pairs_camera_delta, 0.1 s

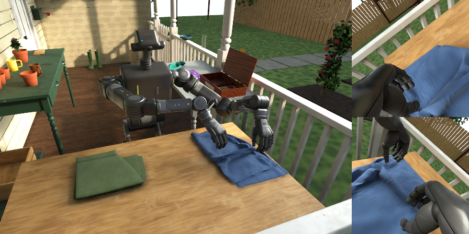R 214 128 1139, 12 84 53, 67 32 -67, 35, tips 15 21 124, 21 72 125, 4 72 125, -13 73 121, -28 74 109. L 396 147 1118, -12 89 44, -19 -46 87, 30, tips 14 -24 125, 21 -69 125, 4 -69 125, -12 -70 122, -27 -71 109. Base. Camera 756, 0 -87 -50

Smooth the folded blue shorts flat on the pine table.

R: position x=-1 y=-17 z=+30 rotation rx=-0.9 ry=-7.7 rz=-2.6 grip=+5 thumb thumb_x=+0 thumb_y=-3 thumb_z=+0 index index_x=+0 index_y=+2 index_z=+0 middle middle_x=+0 middle_y=+3 middle_z=+0 ring ring_x=+0 ring_y=+1 ring_z=+0 little little_x=+0 little_y=+1 little_z=+0 | L: position x=-1 y=+7 z=-12 rotation rx=+0.2 ry=+0.5 rz=-0.9 grip=+1 thumb thumb_x=+0 thumb_y=+1 thumb_z=+0 index index_x=+0 index_y=+0 index_z=+0 middle middle_x=+0 middle_y=+0 middle_z=+0 ring ring_x=+0 ring_y=+1 ring_z=+0 little little_x=+0 little_y=+0 little_z=+0 | base forward=+0 left=+0 turn_left=+0.0
